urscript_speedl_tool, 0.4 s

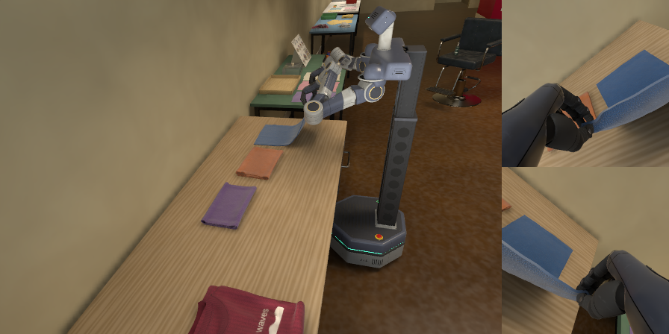R 349 695 1970, -6 100 2, -95 -7 30, 0, tips 14 41 123, 20 53 126, 4 52 125, -12 47 122, -28 49 109. L 269 694 1718, -6 100 2, 95 7 -30, 0, tips 15 -43 122, 21 -58 125, 4 -57 125, -12 -53 122, -28 -55 109. Base. Camera 1801, -5 54 84, 100 9 0

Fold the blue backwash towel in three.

speedl(in_tool([0.000, -0.001, 0.000, 0.00, 0.00, 0.00]), a=5) # right
rq_move(255) # right
set_thumb([0.000, 0.000, 0.000]) # right
set_index([0.000, 0.000, 0.000]) # right
set_middle([0.000, 0.000, 0.000]) # right
set_ring([0.000, 0.000, 0.000]) # right
set_little([0.000, 0.000, 0.000]) # right
speedl(in_tool([0.003, -0.001, -0.001, 0.00, 0.00, 0.00]), a=5) # left
rq_move(255) # left
set_thumb([0.000, 0.000, 0.000]) # left
set_index([0.000, 0.000, 0.000]) # left
set_middle([0.000, 0.000, 0.000]) # left
set_ring([0.000, 0.000, 0.000]) # left
set_little([0.000, 0.000, 0.000]) # left
set_base([0.000, 0.000, 0.000])
